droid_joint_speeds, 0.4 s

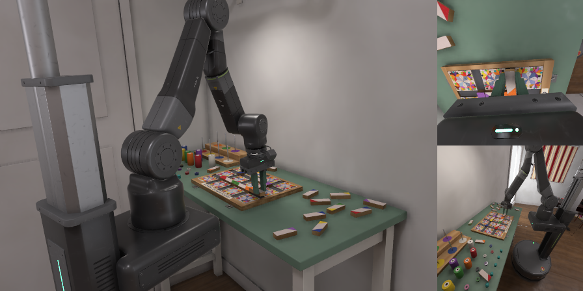R joints -1 41 112 -3 23 110, 444 -61 45, 6 -2 -100, -96 28 -7, 21. Torso joints 475. Base. Camera -456 -707 478, 72 66 -24, 66 -75 -6

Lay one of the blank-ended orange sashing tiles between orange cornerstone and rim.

[-0.02, 0.05, 0.06, -0.14, -0.18, 0.16, 1.00, 0.000, 0.000, 0.000, 0.000]
